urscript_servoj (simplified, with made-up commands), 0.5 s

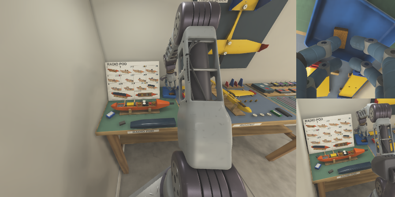R joints 32 40 86 -14 50 -17, 819 -388 925, -3 -20 -98, 99 -11 -1, 12, tips 18 -13 145, 18 15 145, -18 12 145, -18 -14 145. Torso joints 383. Base. Head -30 38. Camera 297 146 1368, 68 -40 -61, -51 -86 0
servoj([0.5625, 0.7028, 1.5000, -0.2473, 0.8692, -0.2951])
rq_move(231)
set_thumb([0.018, -0.013, 0.145])
set_index([0.018, 0.015, 0.145])
set_middle([-0.018, 0.012, 0.145])
set_ring([-0.018, -0.014, 0.145])
set_torso([0.383])
set_base([0.000, 0.000, 0.0000])
set_head([-0.5317, 0.6548])

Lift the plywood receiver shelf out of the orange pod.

servoj([0.5608, 0.6955, 1.5094, -0.2511, 0.8624, -0.2893])
rq_move(221)
set_thumb([0.018, -0.016, 0.147])
set_index([0.018, 0.016, 0.146])
set_middle([-0.018, 0.016, 0.147])
set_ring([-0.018, -0.016, 0.146])
set_base([0.000, 0.000, -0.0001])
